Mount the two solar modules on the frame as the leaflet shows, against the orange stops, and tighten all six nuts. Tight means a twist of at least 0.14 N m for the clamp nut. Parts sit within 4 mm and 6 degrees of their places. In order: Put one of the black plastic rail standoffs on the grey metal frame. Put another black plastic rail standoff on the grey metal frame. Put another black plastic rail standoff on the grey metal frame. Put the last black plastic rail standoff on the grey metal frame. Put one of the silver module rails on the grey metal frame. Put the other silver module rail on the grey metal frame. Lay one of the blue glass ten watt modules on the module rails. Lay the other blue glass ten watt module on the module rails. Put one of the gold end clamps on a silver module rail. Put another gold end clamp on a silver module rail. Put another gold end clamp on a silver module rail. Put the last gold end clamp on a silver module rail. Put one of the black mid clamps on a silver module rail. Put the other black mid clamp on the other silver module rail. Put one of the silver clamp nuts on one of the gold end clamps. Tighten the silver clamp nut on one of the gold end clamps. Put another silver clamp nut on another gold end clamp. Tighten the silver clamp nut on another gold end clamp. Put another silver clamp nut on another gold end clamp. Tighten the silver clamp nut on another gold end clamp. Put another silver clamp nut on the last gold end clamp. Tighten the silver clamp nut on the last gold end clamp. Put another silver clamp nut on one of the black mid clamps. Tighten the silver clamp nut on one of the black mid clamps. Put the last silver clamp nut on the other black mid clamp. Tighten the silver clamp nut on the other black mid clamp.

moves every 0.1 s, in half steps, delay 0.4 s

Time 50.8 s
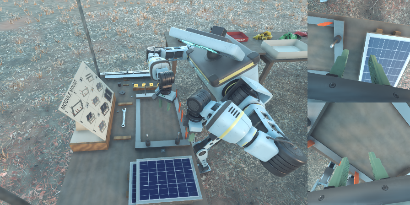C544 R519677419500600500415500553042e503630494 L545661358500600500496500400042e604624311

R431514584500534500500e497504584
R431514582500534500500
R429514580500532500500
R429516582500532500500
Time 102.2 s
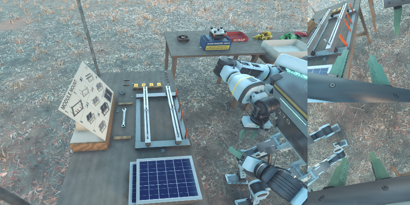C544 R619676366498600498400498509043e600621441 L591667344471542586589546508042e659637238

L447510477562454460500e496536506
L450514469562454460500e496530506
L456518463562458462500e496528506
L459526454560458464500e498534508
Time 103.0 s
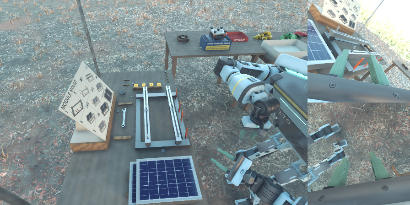C544 R619677366498600498400498509043e600621441 L569669338426501567559452565042e656651241

L491542444547466481500e504526506
L495542446543466483500e504526506
L501540448539468488500e504524506
L505538452535470490500e504520506
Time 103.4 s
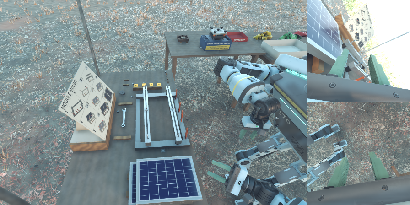C544 R619676366498600498400498509043e600620441 L564677326409495542528418550042e656658242

L507536455532474492500e504518506
L510530461528478494500e504516504
L510528467524480495500e504516504
L510524473518482497500e502512504
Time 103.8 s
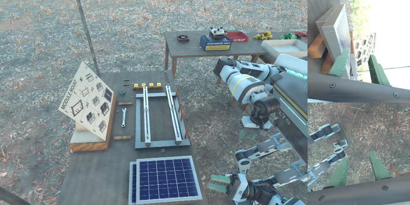C544 R619677366498600498400498509043e600621441 L563686315402496517508404526042e657663243

L509518477514486497500
L507516484512490497500
L505510490508492500500
hold
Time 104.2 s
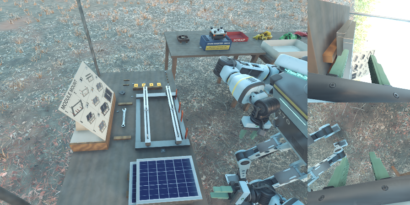C544 R619676366498600498400498509043e600621441 L565692307400499501501400507042e658667244

L500500498
hold
hold
hold
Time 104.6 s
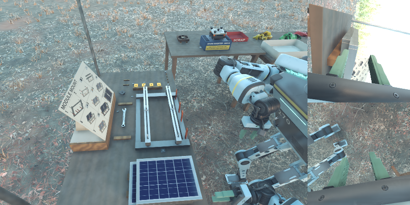C544 R619677366498600498400498509043e600621441 L567695304400500493500400500042e659668245

R480514499501498510491 L484508499500500500493
R456530497501498522500 L466516498
R442542495502498530500 L462520498
R434546494504498534500 L470516498
R434542494504496536500 L484508499
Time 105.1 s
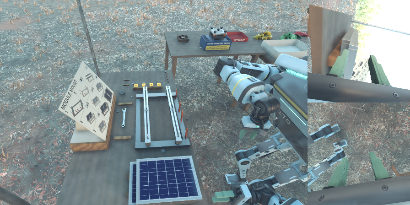C544 R619677366498600498400498509043e600621441 L567695304400500493500400500042e659668245

R434538494502496536500
R435534492500496536500e501496478
R437530492502496536500e500498474
R439524490502496536500
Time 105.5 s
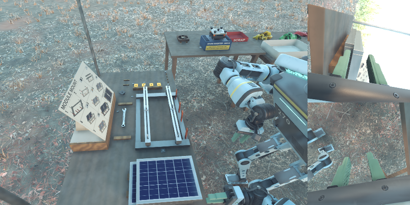C544 R608685365478598500403478507034e600622439 L560699303400500493500400500035e655671247

R441520489500498536500
R441516489500498536500
R445516489500496536500
R449512487500496536500
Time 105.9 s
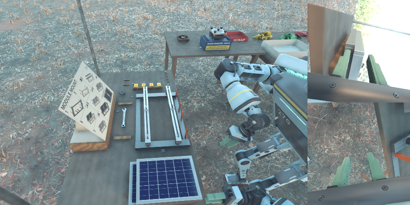C544 R594692363453589501412453504034e600622434 L559699303400500493500400500035e655671248

R453508487500496536500e506506464
R457506484500496536500
R457502484500496536500
R463502486500498536500
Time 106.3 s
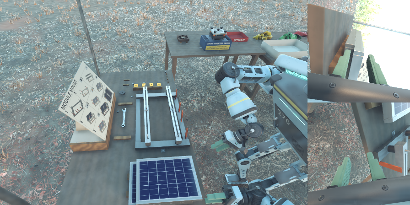C544 R581696361432573500427432502034e600624429 L559699303400500493500400500035e655671248

R469498486500498536500
R475496483500496534500e506534470
R475494481500496534500e505542478
R479494483498496534500e503550486
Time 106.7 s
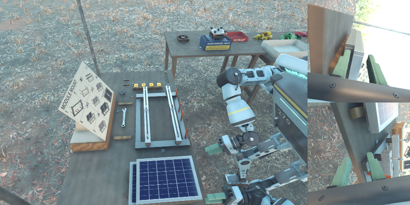C544 R571697358415552498447415500034e601627421 L559699303400500493500400500035e655671248

R485492485498496536500e505550486
R491492490498496536500e505550490
R491492490498496534500e506548494
R479500491499498522500e504544504
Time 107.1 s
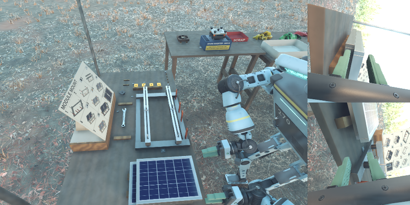C544 R565696354404529497471404499034e602634415 L559699303400500493500400500035e655671248

R467508490e501538514
R464512494e499534518
R470512496e499530518
R482504499
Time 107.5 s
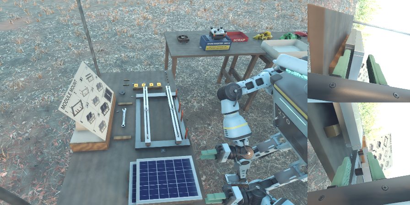C544 R562695352400503494497400500034e604644413 L559699303400500493500400500035e655671248

hold
hold
hold
hold
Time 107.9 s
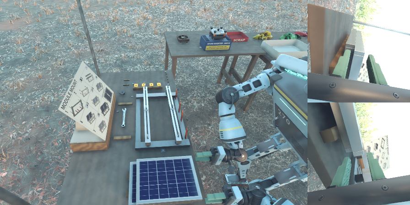C544 R555697350400499494501400500034e604652415 L559699303400500493500400500035e655671248

R482498497e500510506 L484498503500502500500
R466498494500502498500e503520510 L468496504502502500500
R458500494 L458498502
R458500496 L458500500
R462500498 L464500498e479496509
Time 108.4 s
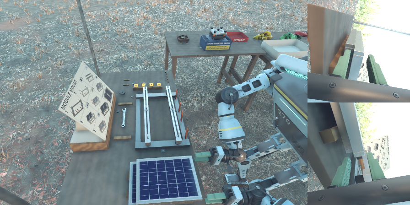C544 R554697350400499494501400500034e604653416 L559699303400500493500400500035e655671248

R470500498 L472500498
R482500499 L484500499
hold
hold
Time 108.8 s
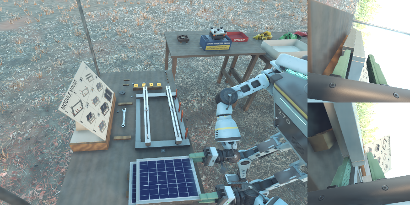C544 R545696349400500495500400500034e604655417 L550698304400500494500400499035e651671250

R502500500500500500465 L502500500500500500465
hold
hold
R500500500
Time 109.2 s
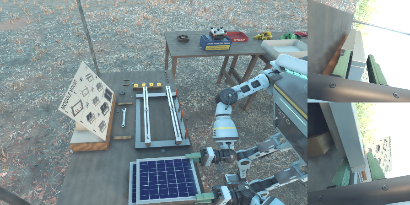C544 R542697349400500495500400500034e604656417 L547698304400500494500400500035e649671251

hold
hold
hold
hold
hold
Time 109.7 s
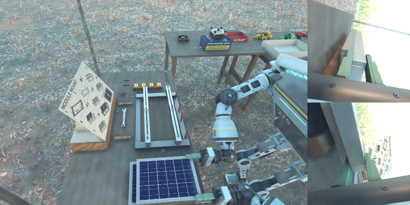C544 R542697349400500495500400500025e604656417 L547698303400500494500400499025e649671251

L500498498
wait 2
R500474500 L500470500
R500444500 L500442500
R498416502500500504500e485444519 L500414502
R500410508e487440519 L500408508
R498412528e484440539 L500408528498500508500
R495428554498498506500e485446555 L497422552
R493456583 L495452582
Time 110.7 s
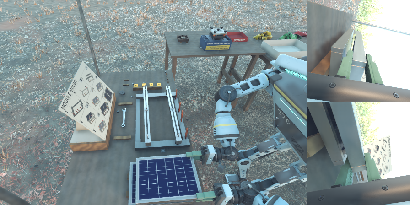C544 R542689349400502495498400501025e603652418 L547691303400503494497400500025e649668250

R492478601500500506500 L492474599e439518558
R494498609 L494498609e436528570
R492498609 L494496609e440526576
R492496609 L494496609e445526583
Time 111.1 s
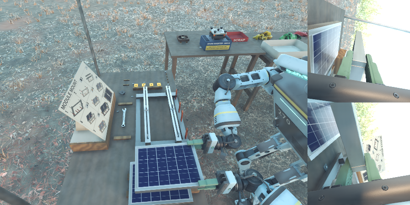C544 R542673357400501494499400502025e600640427 L547674311400502493498400501025e645662250

R494500611e515482591 L494498611502502504500e451524587
R492500611 L494498611e455520591
R492500611e530508602 L494498609e459516593
R494500611e538518608 L494498609e466514596
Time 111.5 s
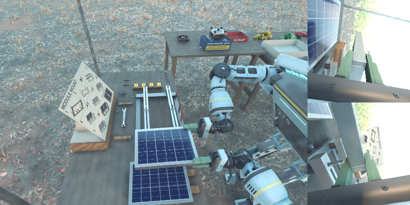C544 R540672380400500493500400502025e599634447 L546673334400501493499400501025e632667264

R494500609500502502500e548524605 L494498609e474512596
R492500607e554520597 L494498607e480508597
R494502601e557524587 L496500600e486506595
R496506574e544522560 L498504574e494504568
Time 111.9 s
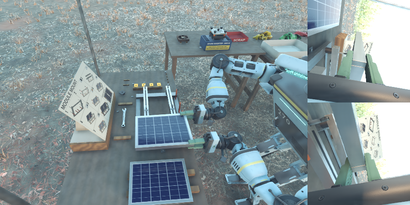C544 R539672403400500493500400502025e604632469 L544674358400501493499400501025e621671285

R498510542 L498510542
R497508516502502504500 L499508516
hold
hold
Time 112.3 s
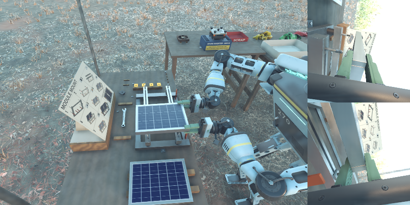C544 R538673425400500493500400502025e615636490 L543674379400501493499400501025e617673306

hold
R502506502502502506500 L504508502502502506500
R504516504504502506500 L506522504504502508500
R502528502 L504532504
R500532502 L502534502
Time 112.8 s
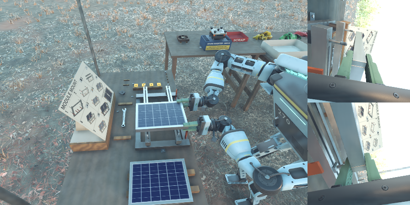C544 R537674428400500493500400502025e618638494 L542676383400501493499400501025e617673311

R500536500 L502536500
R502534500e491520486 L504534500
R502526500e491512488 L504526500
R502516500e493508490 L504516500
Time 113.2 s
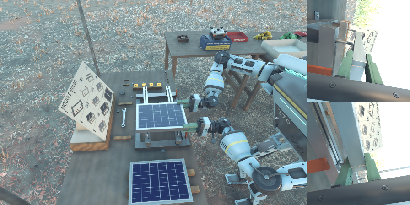C544 R538678429400499494501400500025e618640494 L543680383400500493500400499025e618676312

R502508500 L504508500
R504508500 L506506500500502502500
R506506500 L508506500
R506502502 L508502502
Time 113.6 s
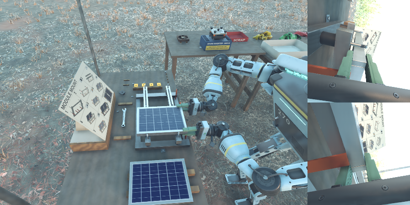C544 R538685429400499494501400500025e617644492 L543688383400500494500400499025e620679313

R504500502502500502500
hold
hold
R502498500500500500500 L502498500500500500500
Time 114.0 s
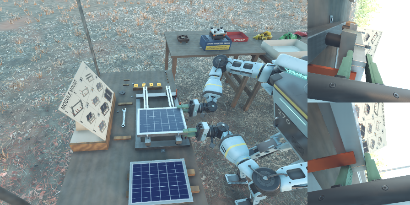C544 R539688429400499494501400501025e617645491 L544689383400500494500400499025e620680313

hold
hold
L502498500
R502498500
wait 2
